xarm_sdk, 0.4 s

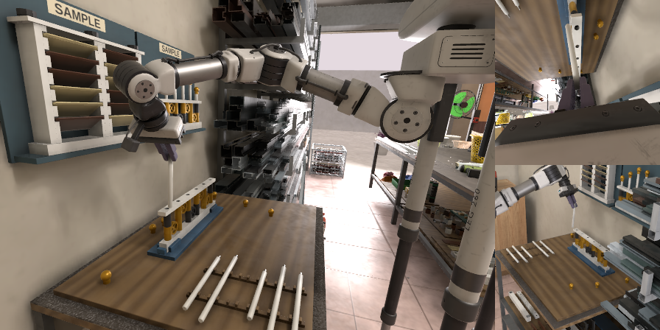R 809 130 307, 9 -63 -77, 99 15 0, 11. Base. Camera 448 700 447, 24 -94 -24, -96 -26 4
arm.set_servo_cartesian([809.1, 130.1, 307.4, -179.8, 39.4, 98.8])
arm.set_gripper_position(82)
base.move(0.0, 0.0, 0.0)

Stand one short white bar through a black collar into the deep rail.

arm.set_servo_cartesian([829.3, 126.5, 301.2, -179.6, 45.1, 99.5])
arm.set_gripper_position(0)
base.move(0.1, 0.0, 0.0)
